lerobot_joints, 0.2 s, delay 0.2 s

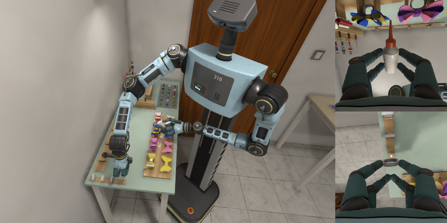R joints 54 25 -78 68 -119 75 7, 512 -144 116, 0 0 -100, -80 -59 0, 30, tips 18 -24 131, 19 22 131, -19 5 131, -19 -7 131. L joints -12 14 -76 97 -63 -16 -32, 177 -204 167, 43 -85 -31, 89 45 0, 27, tips 19 21 131, 19 -22 131, -19 -22 131, -19 21 131. Torso joints 888. Base. Camera 755 333 963, -57 -50 -65, -70 71 7
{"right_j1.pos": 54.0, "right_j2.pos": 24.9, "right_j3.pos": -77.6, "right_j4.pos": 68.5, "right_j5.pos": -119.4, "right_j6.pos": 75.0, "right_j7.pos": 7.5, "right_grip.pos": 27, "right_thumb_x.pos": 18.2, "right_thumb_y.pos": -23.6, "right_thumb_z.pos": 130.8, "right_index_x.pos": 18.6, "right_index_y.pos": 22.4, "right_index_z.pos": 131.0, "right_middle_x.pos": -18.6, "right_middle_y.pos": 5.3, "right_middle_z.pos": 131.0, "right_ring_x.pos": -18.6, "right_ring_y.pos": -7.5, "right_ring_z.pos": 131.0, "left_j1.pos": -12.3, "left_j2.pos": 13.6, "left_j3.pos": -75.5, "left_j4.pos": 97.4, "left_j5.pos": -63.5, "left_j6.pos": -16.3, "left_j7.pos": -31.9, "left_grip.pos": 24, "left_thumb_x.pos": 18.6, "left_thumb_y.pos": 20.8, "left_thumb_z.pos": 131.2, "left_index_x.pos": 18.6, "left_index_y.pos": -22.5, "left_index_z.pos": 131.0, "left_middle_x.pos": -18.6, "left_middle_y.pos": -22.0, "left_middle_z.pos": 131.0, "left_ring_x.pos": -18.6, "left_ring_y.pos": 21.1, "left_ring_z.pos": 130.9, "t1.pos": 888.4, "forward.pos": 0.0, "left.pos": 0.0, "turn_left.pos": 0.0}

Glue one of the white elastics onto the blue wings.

{"right_j1.pos": 54.0, "right_j2.pos": 25.0, "right_j3.pos": -77.6, "right_j4.pos": 68.5, "right_j5.pos": -119.4, "right_j6.pos": 75.0, "right_j7.pos": 7.4, "right_grip.pos": 13, "right_thumb_x.pos": 18.2, "right_thumb_y.pos": -20.2, "right_thumb_z.pos": 130.0, "right_index_x.pos": 18.6, "right_index_y.pos": 18.0, "right_index_z.pos": 130.2, "right_middle_x.pos": -18.6, "right_middle_y.pos": 1.0, "right_middle_z.pos": 129.4, "right_ring_x.pos": -18.6, "right_ring_y.pos": -3.1, "right_ring_z.pos": 129.4, "left_j1.pos": -12.4, "left_j2.pos": 13.5, "left_j3.pos": -75.6, "left_j4.pos": 97.3, "left_j5.pos": -63.5, "left_j6.pos": -16.4, "left_j7.pos": -32.0, "left_grip.pos": 11, "left_thumb_x.pos": 18.6, "left_thumb_y.pos": 16.6, "left_thumb_z.pos": 130.2, "left_index_x.pos": 21.6, "left_index_y.pos": -15.5, "left_index_z.pos": 129.1, "left_middle_x.pos": -17.6, "left_middle_y.pos": -14.9, "left_middle_z.pos": 129.1, "left_ring_x.pos": -18.6, "left_ring_y.pos": 14.2, "left_ring_z.pos": 129.0, "t1.pos": 888.4, "forward.pos": -0.1, "left.pos": 0.0, "turn_left.pos": -2.8}
